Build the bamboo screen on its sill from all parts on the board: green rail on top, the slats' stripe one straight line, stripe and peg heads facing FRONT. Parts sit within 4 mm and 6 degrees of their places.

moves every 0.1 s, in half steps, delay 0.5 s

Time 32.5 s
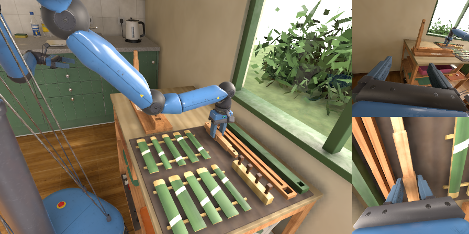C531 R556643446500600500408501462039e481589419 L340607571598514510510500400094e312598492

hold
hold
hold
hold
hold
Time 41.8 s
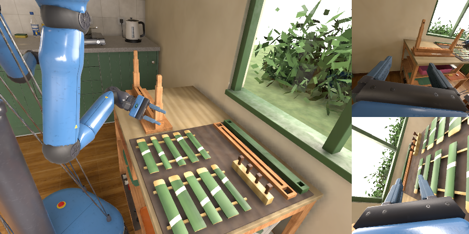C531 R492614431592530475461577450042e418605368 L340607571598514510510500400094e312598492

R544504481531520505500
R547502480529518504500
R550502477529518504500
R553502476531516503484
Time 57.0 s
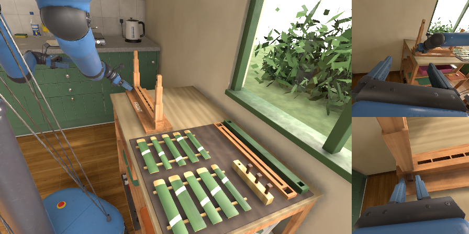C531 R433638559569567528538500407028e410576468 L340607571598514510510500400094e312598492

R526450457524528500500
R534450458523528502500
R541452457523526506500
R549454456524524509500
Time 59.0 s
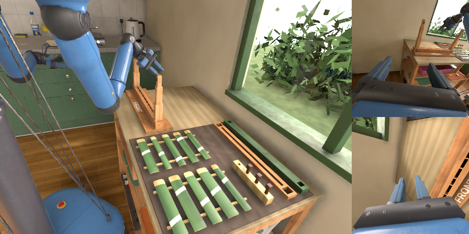C531 R486593512565571526453565441028e433602437 L340607571599514510510500400094e312598492

R574486428519520511500
R571490427519522511500
R570494424517522510500
R569498421517522512500
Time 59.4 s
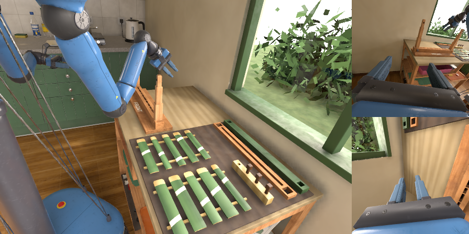C531 R503587498563572529440569460028e441603432 L340607571599514510510500400094e312598492

R565502420518524515500
R563508419518524515500
R561512415516526514500
R558514416515528516500
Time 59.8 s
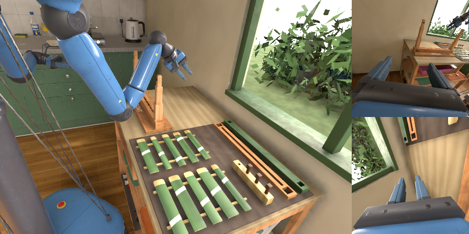C531 R520585482562573531429568481028e449603426 L340607571599514510510500400094e312598492

R553518417517526516500
R552522416517526516500
R547524416517528516500
R544526419516528518500
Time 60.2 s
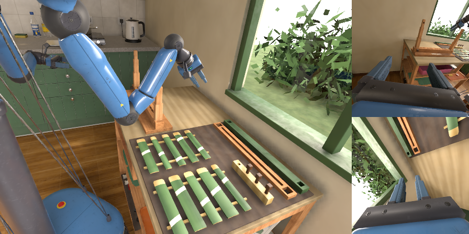C531 R535586464559575530421561503028e456603419 L340607571599514510510500400094e312598492

R541528420514528517500
R538530421515528516500
R537530423516528514500
R536532422516530514500
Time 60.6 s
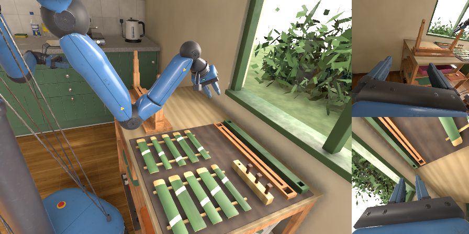C531 R546590445555579528417548527028e462602412 L340607571599514510510500400094e312598492

R533536423516530514500
R532538425517530512500
R531538426517530510500
R531540426516530509500
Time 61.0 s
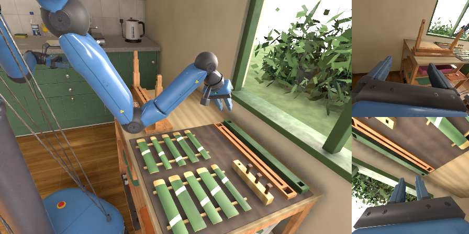C531 R555597427550582527420533550028e466601405 L340607571599514510510500400094e312598492

R534544425515532507500
R534546425515532505500
R532544431514530504500
R530540439511528501500
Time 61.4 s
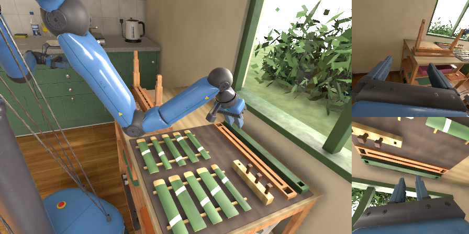C531 R563605410548584526431517571028e468600398 L340607571599514510510500400094e312598492

R522530457505520498500
R514518474503512497500
R506508487501506498500
hold
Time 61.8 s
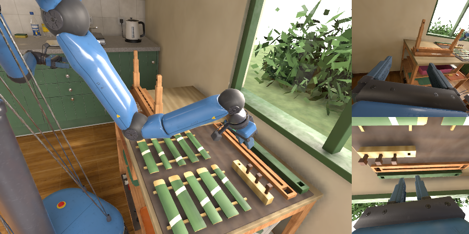C531 R571615393549583525450504586028e470599392 L340607571599514510510500400094e312598492

hold
hold
R500512500
R502526501
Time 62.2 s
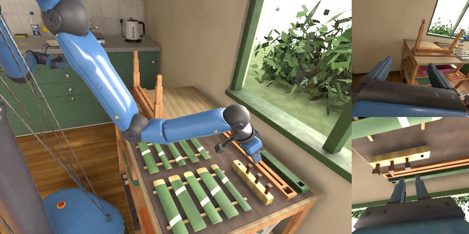C531 R575621385553582522462499592028e470598389 L340607571598514510510500400094e312598492

R502536501
R499538502
R497530501
R498518499
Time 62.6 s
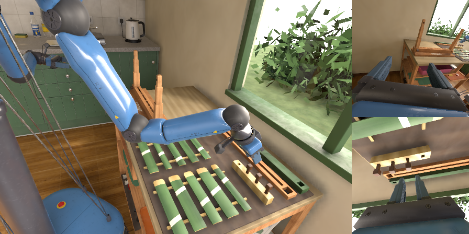C531 R575621385553582522462500593028e470598389 L340607571598514510510500400094e312598492

R501508498
R500502500
hold
R500500500500500500472
